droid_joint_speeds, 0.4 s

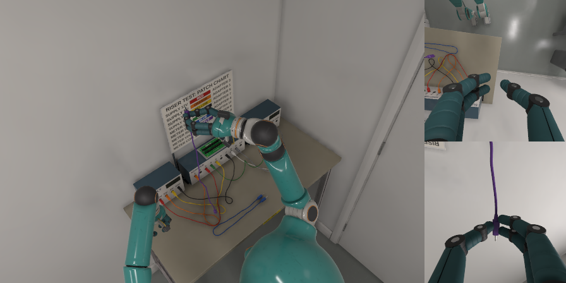R joints 170 38 -40 61 50 -103 -51, 396 -28 1645, 98 18 -9, -18 98 0, 5, tips 0 -10 144, 12 13 145, -12 12 146. L joints 151 70 -84 90 125 -110 -42, 440 186 1221, 6 -1 -100, 17 99 0, 16, tips 0 17 145, 12 -16 146, -12 -17 147. Torso joints 411. Base. Camera -130 467 2305, 46 -50 -74, -79 -61 -8

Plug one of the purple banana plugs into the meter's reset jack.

[0.00, 0.00, 0.00, 0.00, 0.00, 0.00, 0.00, 1.00, 0.000, 0.000, 0.000, 0.000, 0.000, 0.000, 0.000, 0.000, 0.000, 0.00, 0.00, 0.00, 0.00, 0.00, 0.00, 0.00, 0.87, 0.000, 0.000, 0.000, 0.000, 0.000, 0.000, 0.000, 0.000, 0.000, 0.000, 0.000, 0.000, 0.000]
